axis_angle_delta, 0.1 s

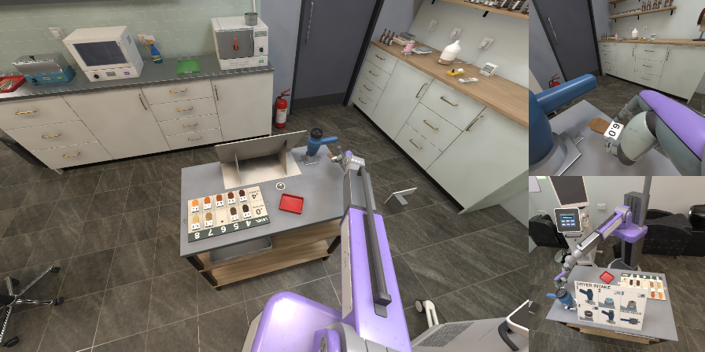R 870 90 66, 35 54 -77, 84 -55 0, 8, tips 14 26 121, 15 68 123, 7 32 71, -8 28 66, -16 31 57. Base. Head 20 50. Camera 29 197 818, 60 22 -77, 34 -94 0

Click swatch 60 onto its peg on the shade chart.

position: -5.0 1.6 1.1; rotation: -0.16 0.18 -0.97 0.5; gripper: 0.0; thumb: 0.6 3.9 -1.9; index: 0.8 -4.1 -1.9; middle: 0.0 0.1 -0.2; ring: 0.0 0.0 -0.1; little: 0.0 0.0 0.1
